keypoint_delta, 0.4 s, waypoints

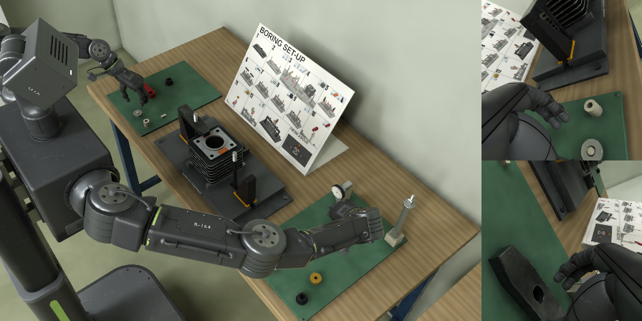R 284 1124 735, 30 93 22, -60 0 80, 42, tips 12 12 105, 20 67 106, 6 67 105, -8 34 55, -18 33 50. L -346 1095 1196, 2 100 -1, -95 3 30, 41, tips 12 -12 105, 20 -66 106, 6 -66 105, -8 -34 56, -18 -32 50. Base. Camera 1162, 0 76 65, 100 0 0

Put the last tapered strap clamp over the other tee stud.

R501523499490501514508501488t500507500i500489500m500492500r500500499l500500499 L500500500504500499496500501t500500500i500500500m500500500r500500500l500500500 B500500500
